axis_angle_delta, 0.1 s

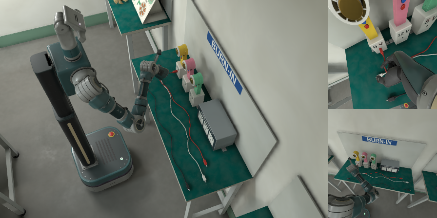R 523 55 886, 17 74 -66, 68 -57 -46, 15, tips 15 26 124, 15 68 126, 6 44 74, -10 40 66, -22 39 59. Base. Camera 21 -1095 2396, 22 49 -84, 91 -42 0

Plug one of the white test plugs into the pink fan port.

position: -0.6 0.9 -0.6; rotation: 0.08 -0.57 0.82 10.4; gripper: 1.5; thumb: 0.0 0.0 0.0; index: 0.0 0.0 0.0; middle: 0.0 0.0 -0.1; ring: 0.0 0.0 -0.1; little: 0.1 0.0 0.0
base: 0.0 0.0 0.0
